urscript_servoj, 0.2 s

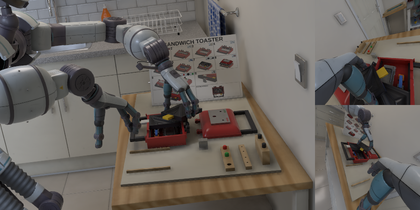R joints 94 93 -69 132 91 -50 -4, 519 -345 179, 0 0 -100, 74 68 0, 112, tips 21 -8 153, 30 124 155, 6 125 155. L joints 108 41 -89 108 65 -53 31, 720 8 99, -3 -3 -100, -73 68 0, 102, tips 21 4 155, 30 -119 155, 6 -119 155. Torso joints 434. Base. Camera 740 -1639 754, -6 93 -35, 99 2 -11
servoj([1.6365, 1.6251, -1.2039, 2.3090, 1.5963, -0.8757, -0.0685]) # right
rq_move(14) # right
set_thumb([0.021, -0.008, 0.153]) # right
set_index([0.030, 0.124, 0.155]) # right
set_middle([0.006, 0.125, 0.155]) # right
servoj([1.8792, 0.7224, -1.5568, 1.8872, 1.1410, -0.9173, 0.5370]) # left
rq_move(36) # left
set_thumb([0.021, 0.004, 0.155]) # left
set_index([0.030, -0.119, 0.155]) # left
set_middle([0.006, -0.119, 0.155]) # left
set_torso([0.434])
set_base([0.000, 0.000, 0.0000])

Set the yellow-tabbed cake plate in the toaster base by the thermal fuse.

servoj([1.6336, 1.6247, -1.2069, 2.3083, 1.5940, -0.8727, -0.0689]) # right
servoj([1.8897, 0.7092, -1.5666, 1.8696, 1.2827, -0.8718, 0.3269]) # left
rq_move(67) # left
set_thumb([0.022, -0.036, 0.156]) # left
set_index([0.030, -0.091, 0.156]) # left
set_middle([0.006, -0.105, 0.155]) # left
set_torso([0.435])
